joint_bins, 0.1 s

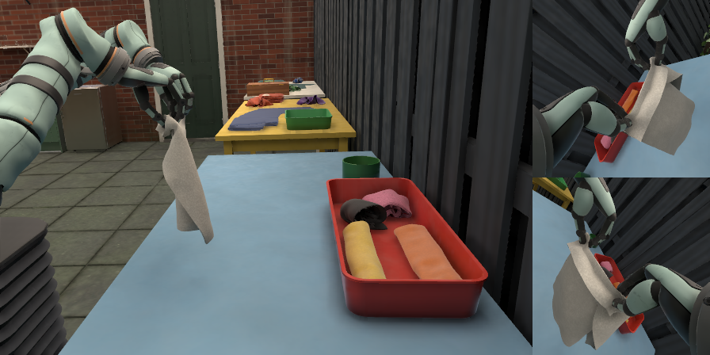R joints 83 42 -30 110 90 -108 72, 545 -44 309, 22 14 -97, 82 51 26, 4, tips 10 34 103, 17 49 105, 4 53 106. L joints 121 71 -85 117 91 -61 75, 536 83 310, 23 -12 -97, -86 44 -26, 1, tips 15 -36 103, 15 -49 105, 4 -49 105. Torso joints 190. Base. Camera 764 -805 425, -5 96 -29, 100 4 -4

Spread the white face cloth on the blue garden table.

129 128 128 128 128 128 129 0 128 128 128 128 128 128 128 128 128 128 129 128 129 128 128 128 0 128 128 128 128 128 128 128 128 128 128 127 122 128
